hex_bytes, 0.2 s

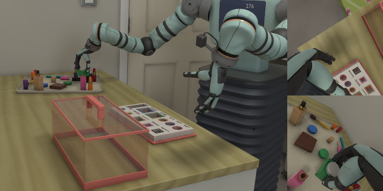R -260 314 1508, 0 100 0, -80 0 59, 36, tips 13 14 104, 20 62 105, 5 63 105. L 136 229 862, -60 49 64, -34 -87 35, 81, tips 13 10 103, 18 -89 104, 3 -90 105. Base. Camera 1195, 1 27 96, 100 -4 0

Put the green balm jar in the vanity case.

8816776CA80380771CBC4800800800800800800800800800800800800800800800000800800800800800800800800800800800800
